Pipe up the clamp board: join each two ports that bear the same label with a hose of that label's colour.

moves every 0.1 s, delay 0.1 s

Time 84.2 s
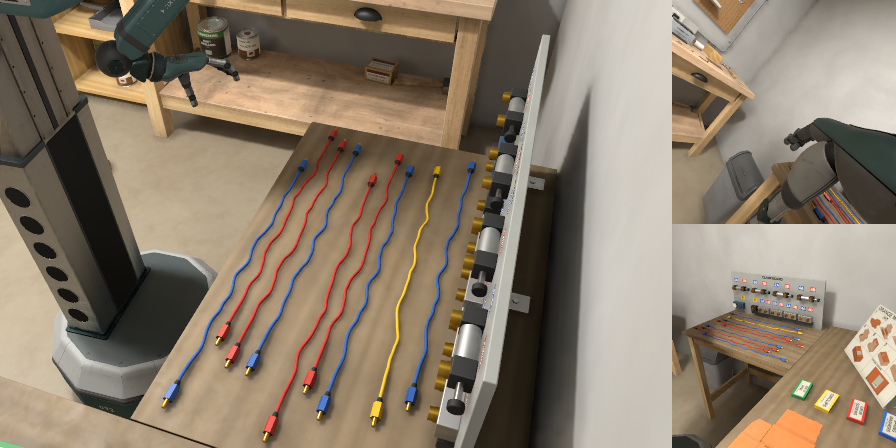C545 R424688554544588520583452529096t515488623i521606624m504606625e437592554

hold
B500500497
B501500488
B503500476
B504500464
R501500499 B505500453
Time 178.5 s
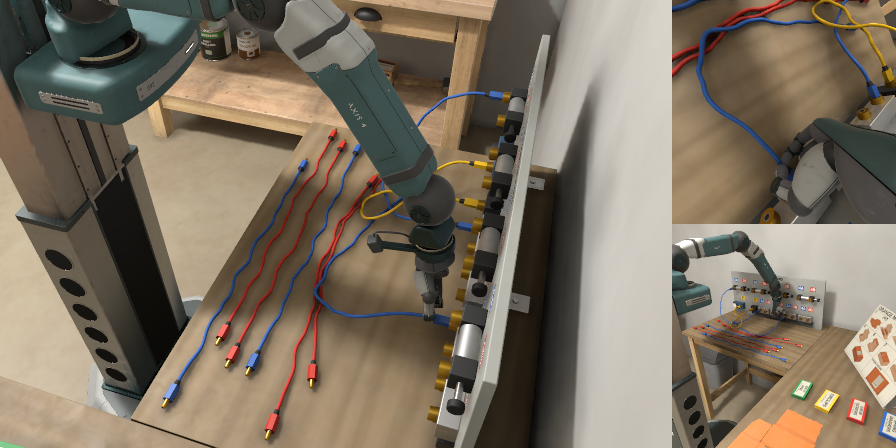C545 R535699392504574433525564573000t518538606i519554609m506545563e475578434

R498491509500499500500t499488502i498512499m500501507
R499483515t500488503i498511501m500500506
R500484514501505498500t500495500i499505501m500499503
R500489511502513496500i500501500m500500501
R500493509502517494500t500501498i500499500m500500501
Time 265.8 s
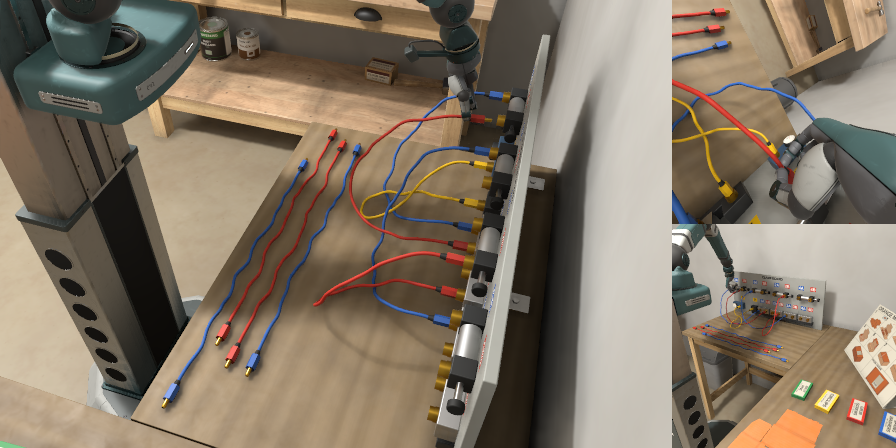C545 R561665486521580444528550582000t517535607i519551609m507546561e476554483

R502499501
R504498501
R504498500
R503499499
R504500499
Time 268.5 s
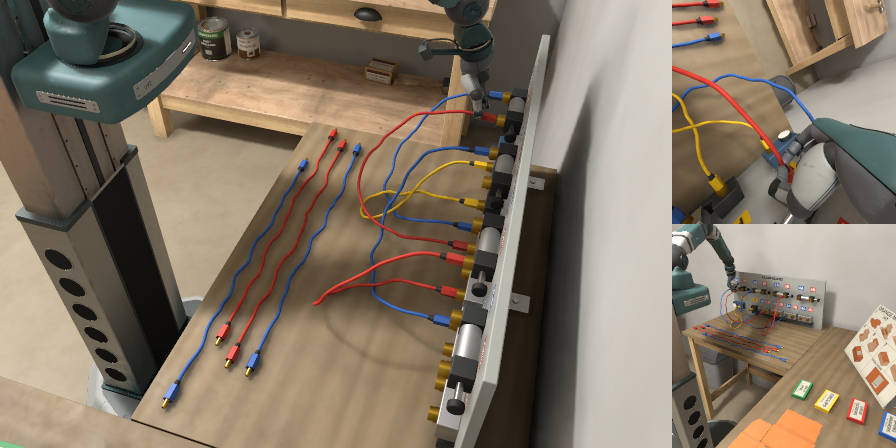C545 R567665486521580443527551582000t519536605i519551607m507545562e478560483

hold
R515498495
R516498494
R517498496
R515498499
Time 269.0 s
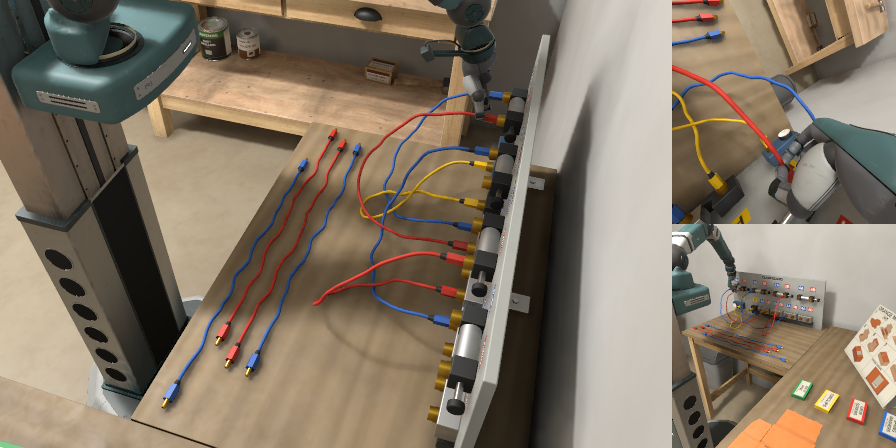C545 R568665485521579443527551582000t519536605i519551607m507545562e479561482

R515495499
R515494498
hold
hold
hold
R510495499
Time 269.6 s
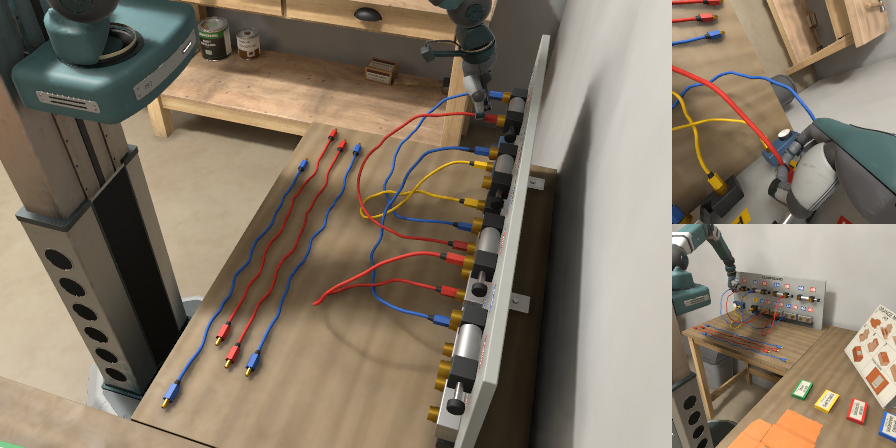C545 R568665485521579443527551582000t519536605i519551607m507545562e479561483

R505497500
R501498501
R499499501
R499499501
hold
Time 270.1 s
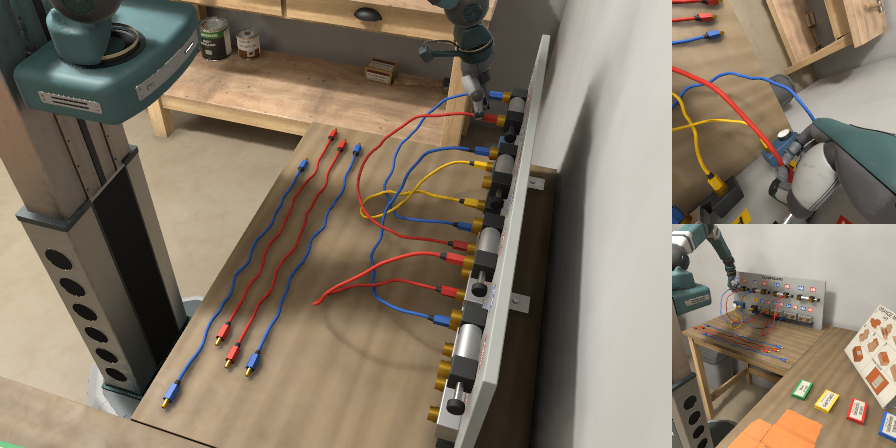C545 R567665486522580443528551582000t518536605i519551608m507545562e478559483

Rt503523486i506478482
Rt502519489i505481486m500501499
Rt501516492i503484489m500501498
Rt501512494i503487491
R499500500m500499500
hold
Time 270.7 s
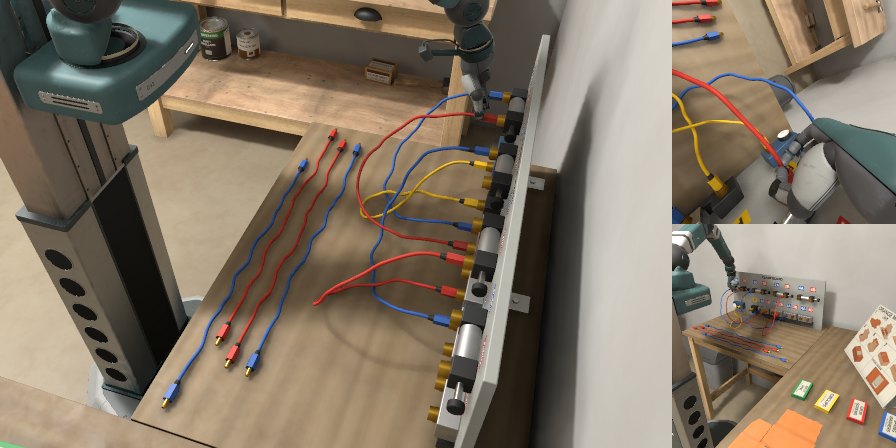C545 R567665486521580443528550582000t518535606i519552609m507546561e478559483

Rm500499501
Rt501509495i502492493m500499503
R498500501t500501499i500504497m500500507
Rt500494501i499513499m500499508
R498499501t500492500i498513499
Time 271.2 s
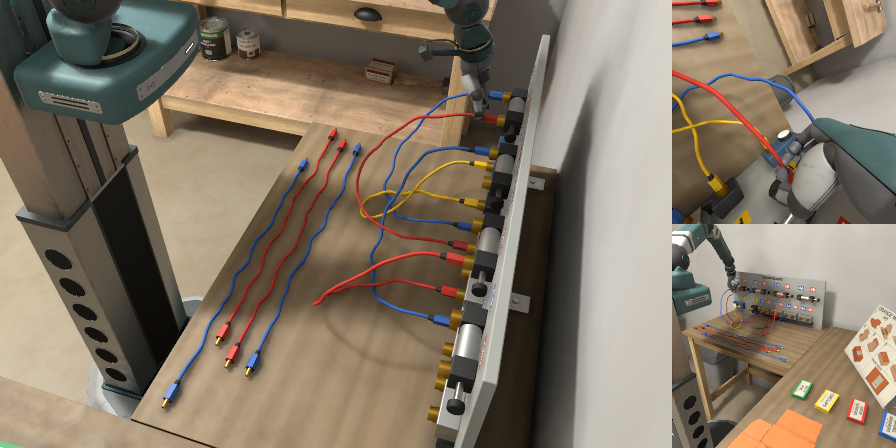C545 R567665486521580444528550582000t517535606i519554608m507544564e478558483

R498490505t500492501i498511501
R498481507t500497500i499504500m499500505
R491477496502505499500
R483478481504512498500
R477482477505517498500m500500501
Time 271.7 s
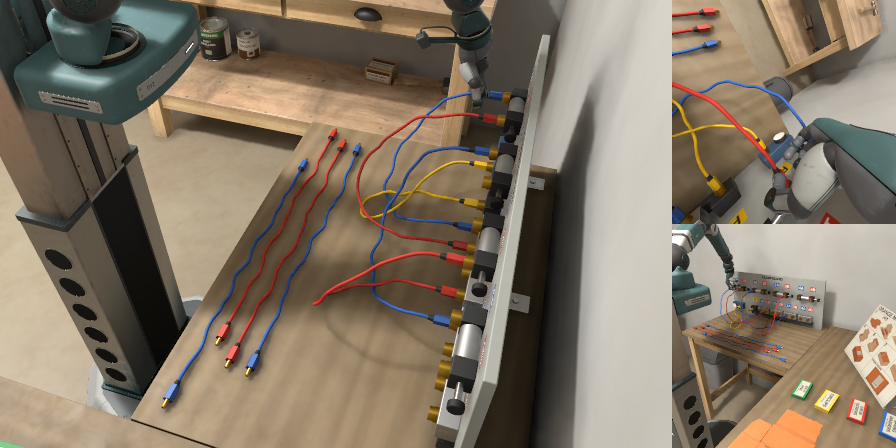C545 R565659487520580444530549582013t517527607i517567608m506543573e475553483

R474490482506518498500
R470501498507517497500
R466510513508516497500
R462515522509516497500
R461518525510516496500
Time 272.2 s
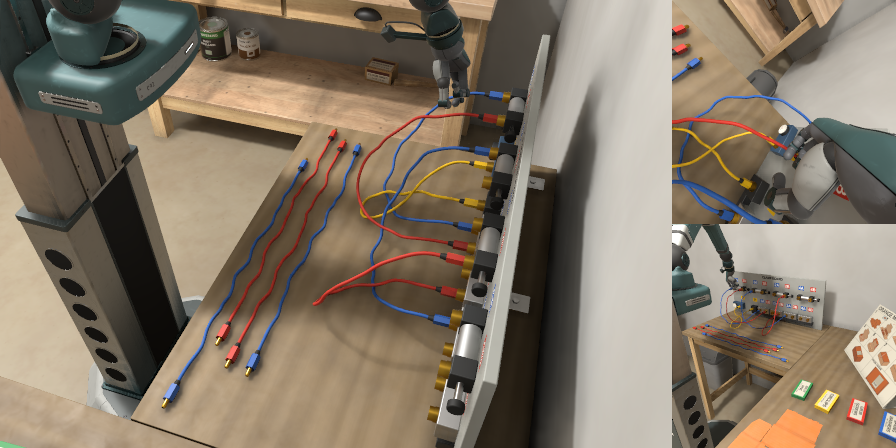C545 R549656483508586450557537573013t518527606i517567608m506543574e467539480

R460518526511516496500
R460518527512515497500
R460519528512514498500
R460519528512514498500
R463518525513514498500
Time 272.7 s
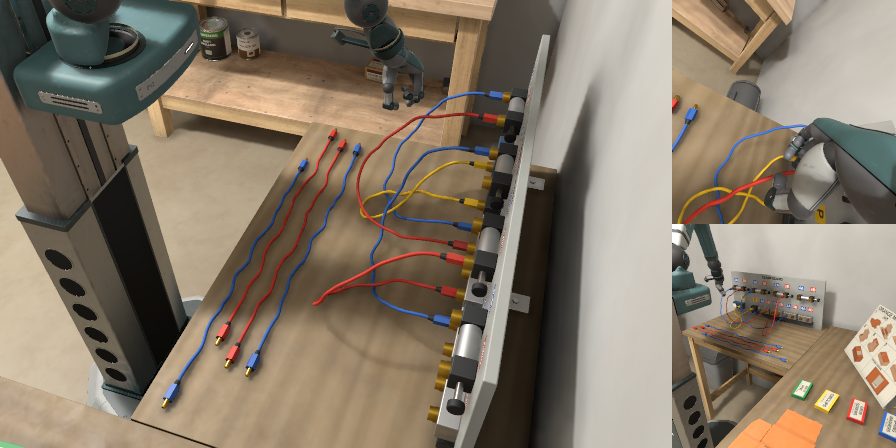C545 R527666498502595467578519559013t518527606i517567608m506543574e462535486

R467518522513514498500
R473518519513514499500
R479517516513514499500
R484517512513514499500
R488516509513514500500
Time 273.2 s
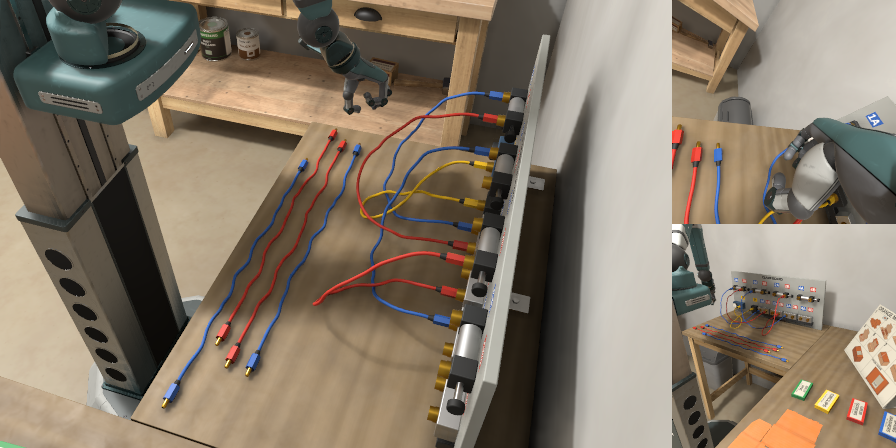C545 R511676509500600491592504539013t518527606i517567608m506543574e463538492

R491516507512514500500
R493516506513514500500
R494516505513514500500
R494515505513514500500
R494515505513514500500
